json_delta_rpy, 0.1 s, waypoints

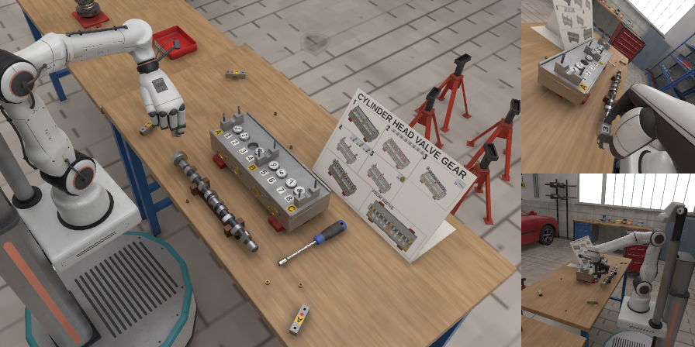R 398 -30 116, -1 1 -100, -16 -99 0, 12, tips 21 42 176, 22 89 178, 10 62 92, -14 58 82, -31 58 74. Base. Camera -123 -1041 1178, 43 49 -76, 75 -66 0

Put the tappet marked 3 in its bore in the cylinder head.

{"arm": {"position": {"x": 17.4, "y": -5.9, "z": 13.7}, "rotation": {"roll": -0.3, "pitch": -0.4, "yaw": 5.1}, "grip": 0.00, "thumb": {"thumb_x": 1.0, "thumb_y": 16.1, "thumb_z": -4.2}, "index": {"index_x": 2.6, "index_y": -18.0, "index_z": -5.2}, "middle": {"middle_x": 0.0, "middle_y": 0.9, "middle_z": -2.7}, "ring": {"ring_x": -0.8, "ring_y": 0.7, "ring_z": -2.0}, "little": {"little_x": 0.3, "little_y": 0.4, "little_z": -1.2}}}
